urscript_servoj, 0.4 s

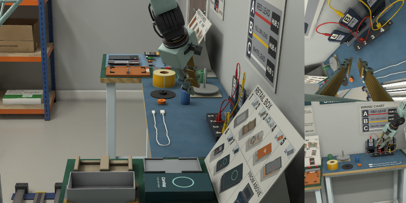R joints -36 42 111 122 12 -42, 728 571 155, 33 45 -83, -57 -60 -56, 26. Torso joints 156. Camera 446 -1164 738, 7 93 -35, 100 -7 2
servoj([-0.6205, 0.7348, 1.9437, 2.1223, 0.2059, -0.7250])
rq_move(217)
set_torso([0.156])

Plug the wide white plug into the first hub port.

servoj([-0.5947, 0.7764, 1.9768, 2.0557, 0.4027, -0.4234])
